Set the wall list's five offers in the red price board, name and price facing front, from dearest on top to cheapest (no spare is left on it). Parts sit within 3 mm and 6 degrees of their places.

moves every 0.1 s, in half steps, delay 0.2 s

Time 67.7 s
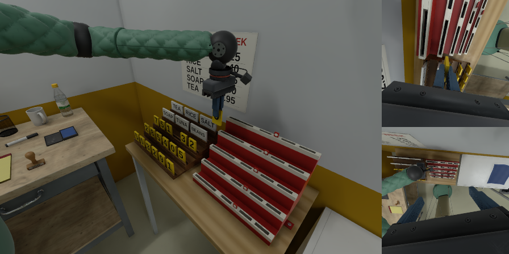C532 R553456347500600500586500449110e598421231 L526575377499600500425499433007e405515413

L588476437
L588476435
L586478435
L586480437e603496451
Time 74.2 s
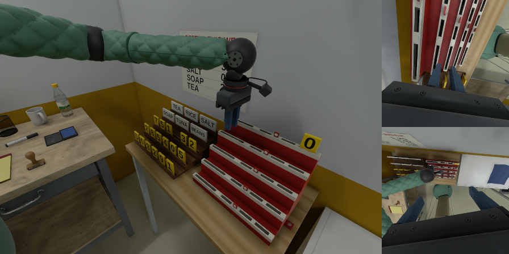C532 R553456348500600500586500449110e598421231 L526581368500600500425501433022e407518411

L405534549e408510511
L407534548e411504508
L407534546
L407536546
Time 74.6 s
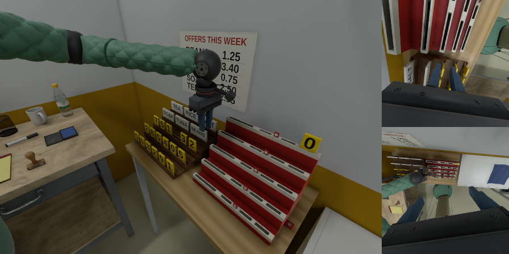C532 R553456348500600500586500449110e598421231 L506589379500600500425500433022e385520414

L405538549
L407538548
L409540548e421502491
L415540544
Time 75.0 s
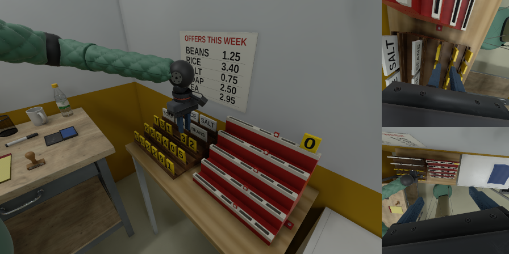C532 R553456348500600500586500449110e598421231 L486598390500600500425500433022e364522413

L427540536
L441538528
L465528518
L483520507
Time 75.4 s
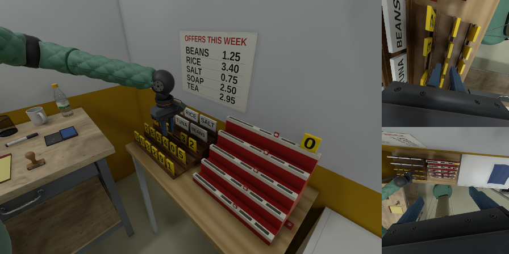C532 R553456348500600500586500449110e598421231 L471607398500600500425500433022e348522411

L494510502
L498502499
hold
hold
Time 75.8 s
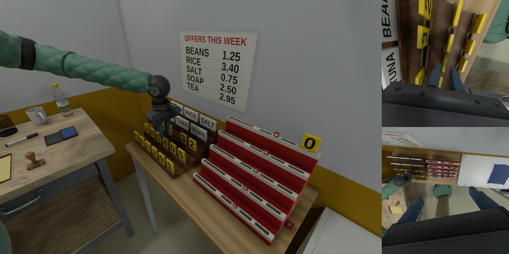C532 R553456348500600500586500449110e598421231 L469610400500600500425500433022e346523410

hold
L498508499
L498520501
L499532498
L499536498
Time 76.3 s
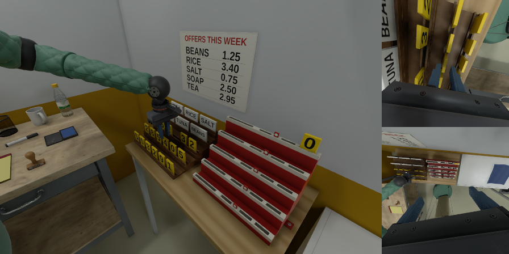C532 R553456348500600500586500449110e598421231 L468612400500600500425500433022e347524410

L498532499
L498520499500500500500
L499508498
hold
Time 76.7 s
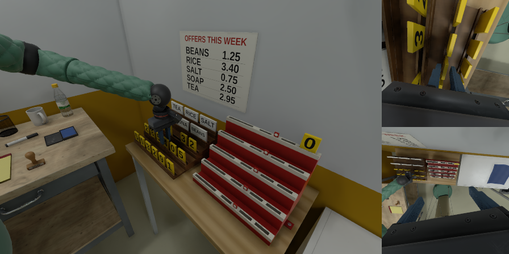C532 R553456348500600500586500449110e598421231 L468619400500600500425500433022e347528409

hold
L499496498500500500478
hold
hold
hold
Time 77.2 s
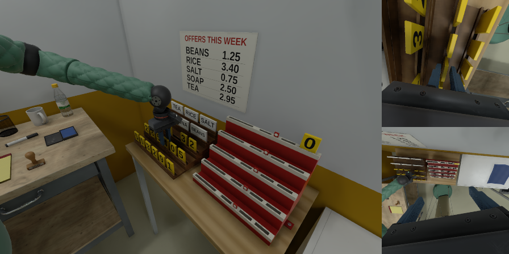C532 R553456348500600500586500449110e598421231 L469619400500600500425500433016e348528409

L497498497
hold
hold
L497482497
L497462497e506482507
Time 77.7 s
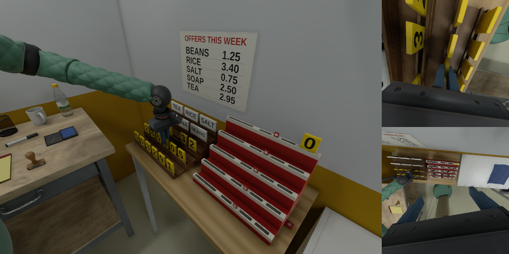C532 R553456348500600500586500449110e598421231 L469619400500600500425500433007e348528409

L499432496e505468511
L507408494e508462512
L525398487e525468514
L544400478e548468518
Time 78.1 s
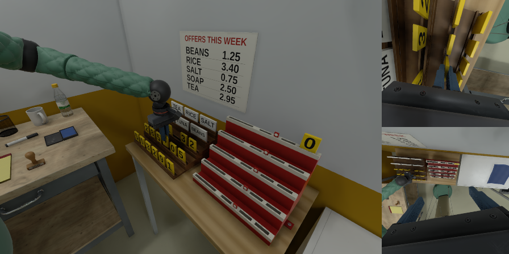C532 R553456348500600500586500449110e598421231 L469610399500600500425500433007e347522411

L567418465
L586440458
L595456451
L596462451
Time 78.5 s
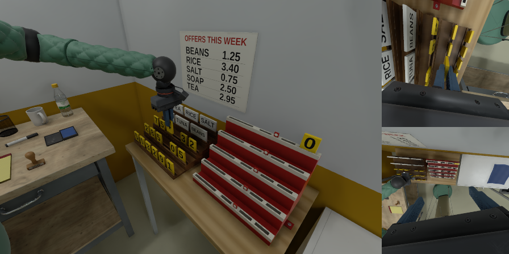C532 R552456348500600500586500449110e598421231 L480591394500600500425500433007e360517414

L598466448e613500504
L596466449e614496500
L597464446e617496495
L595466451e613496490
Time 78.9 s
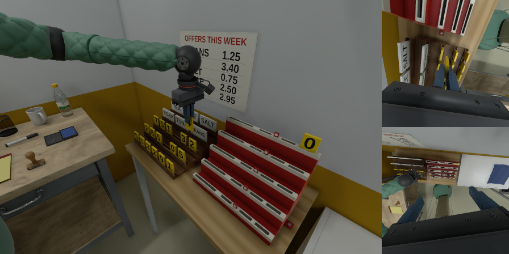C532 R553456348500600500586500449110e598421231 L502583384499600500425499433007e383516415

L595466451
L596466451
L596466451
L596466451
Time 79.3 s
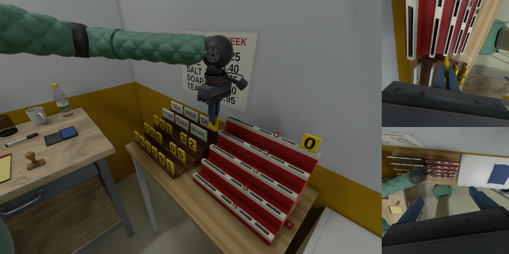C532 R553456347500600500586500449110e598421231 L523577373499600500425499433007e406514412

L595466451e607488467
L594464449e606484463
L594464449
L593470452
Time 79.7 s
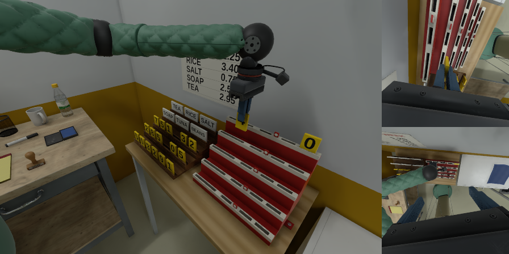C532 R553456348500600500586500449110e598421231 L545570362499600500425499433007e429511406

L587478455
L576492461
L550514472
L528532482e538520471
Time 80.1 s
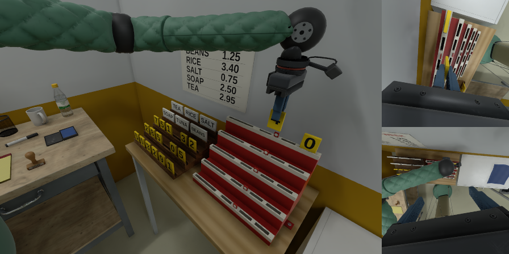C532 R553456347500600500586500449110e598421231 L565565352499600500425499434007e448510396

L509534494e520520482
L500524500e511514489
L496512499
hold
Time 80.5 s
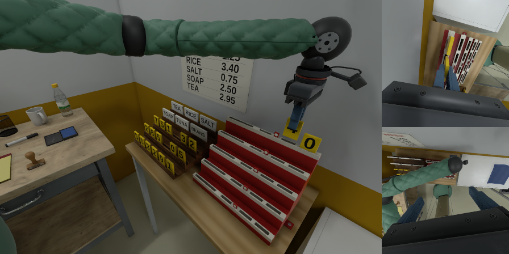C532 R553456348500600500586500449110e598421232 L571571349500600500425500433007e452513393

L497498497
hold
hold
hold
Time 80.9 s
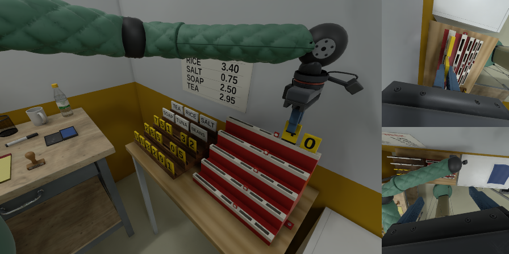C532 R553456347500600500586500449110e598421231 L571573349500600500425500433007e452513393

hold
hold
L496496499
L496496499
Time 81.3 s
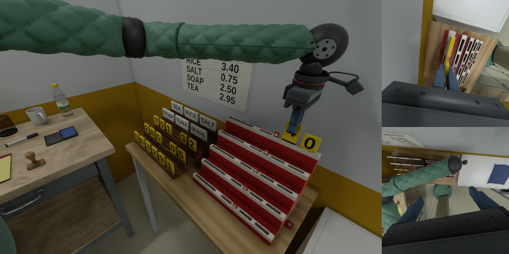C532 R553456348500600500586500449110e598421232 L571573349500600500425500433007e452513393

L496496499
hold
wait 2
L498500501
L498504501
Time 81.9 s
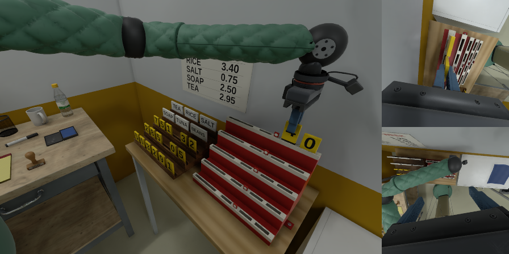C532 R553456347500600500586500449110e598421231 L571573349500600500425500433007e452513393

L498508499
L498512499
L498514499
L496512499
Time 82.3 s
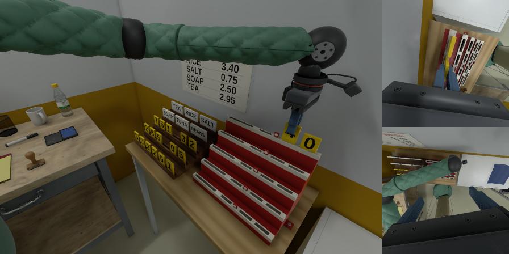C532 R553456348500600500586500449110e598421232 L571575349500600500425500433007e452514393

L496506499
L496502499
hold
L498498499
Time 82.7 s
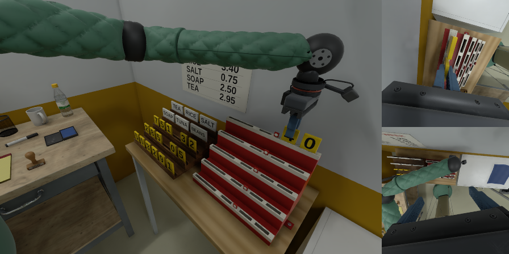C532 R553456348500600500586500449110e598421231 L571577349500600500425500433007e451515392

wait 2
L498498499500500500510
L498498499500500500506
hold
L496498499
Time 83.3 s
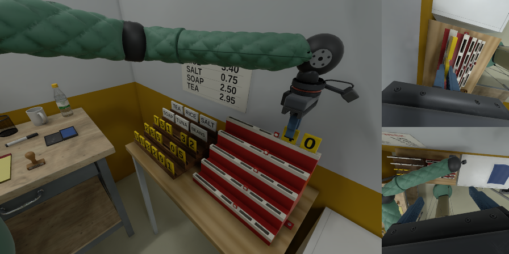C532 R553456348500600500586500449110e598421232 L571577349500600500425500433017e452516392

hold
hold
hold
hold
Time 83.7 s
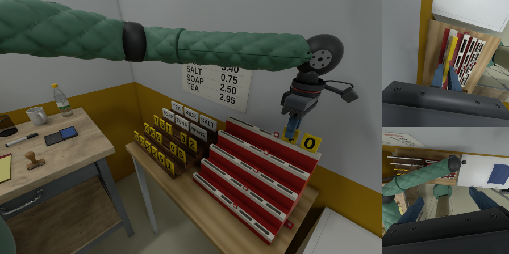C532 R553456348500600500586500449110e598421231 L571578349500600500425500433013e452516392

hold
hold
hold
L499496498
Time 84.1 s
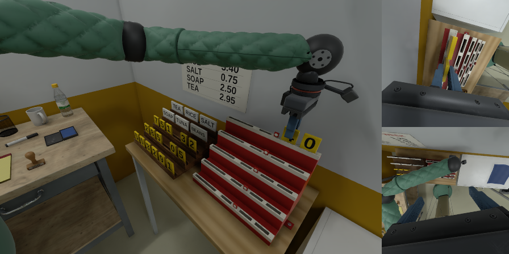C532 R553456348500600500586500449110e598421231 L571578349500600500425500433013e452516392

hold
hold
hold
L496498499
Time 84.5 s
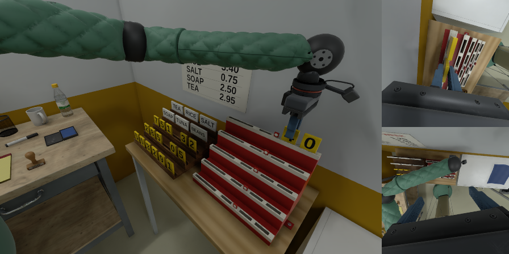C532 R553456348500600500586500449110e598421231 L571577349500600500425500433013e452516392

hold
hold
hold
hold
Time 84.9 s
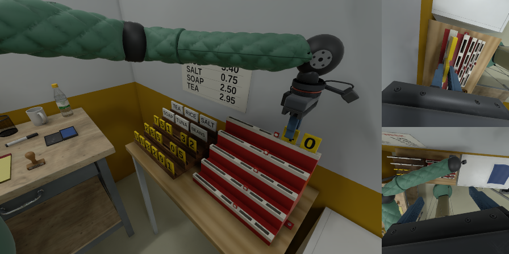C532 R553456348500600500586500449110e598421232 L571578349500600500425500433013e452516392

L498494499500500500509
L498482499
L498468499
L496452499
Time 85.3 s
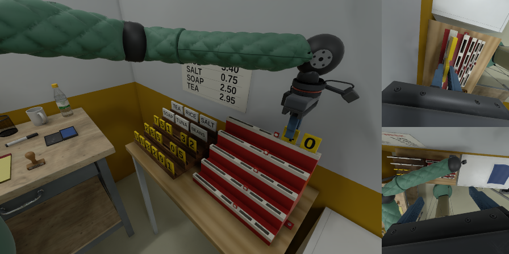C532 R553456348500600500586500449110e598421231 L571577349499600500425500433022e452515392

L492446500
L479452508
L464470518
L439492535e452498530
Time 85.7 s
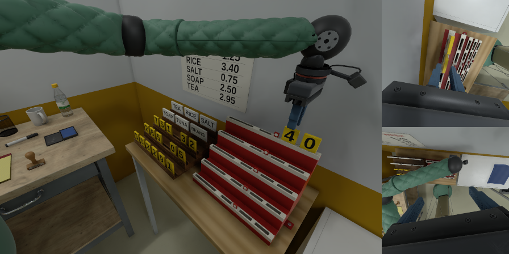C532 R553456347500600500586500449110e598421232 L570567350500600500425500434022e451511394

L421508546e433508537
L411522553e425518537
L408530552500500500500e422522534
L412532549e423522529
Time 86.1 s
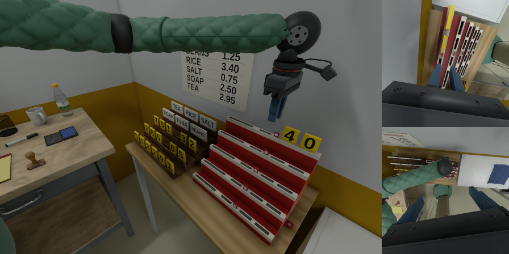C532 R553456348500600500586500449110e598421232 L555569359500600500425500433022e436511403

L414534548e419518528
L414536548
L412536551
L412536551
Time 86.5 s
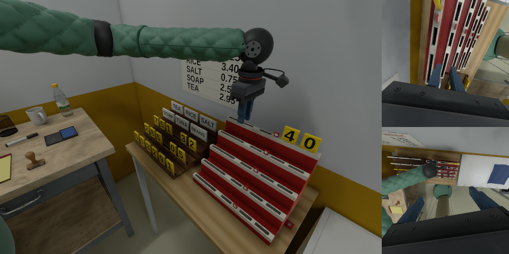C532 R553456347500600500586500449110e598421231 L536576370500600500425500433022e416514410

L412534551
L410538551
L412538551e420510509
L416538548
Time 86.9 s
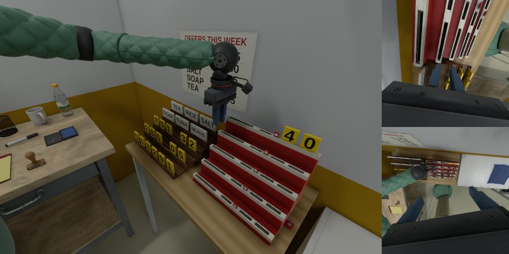C532 R553456348500600500586500449110e598421231 L518585382500600500425500433022e396518413

L414540548
L418544547
L421544546
L433544537
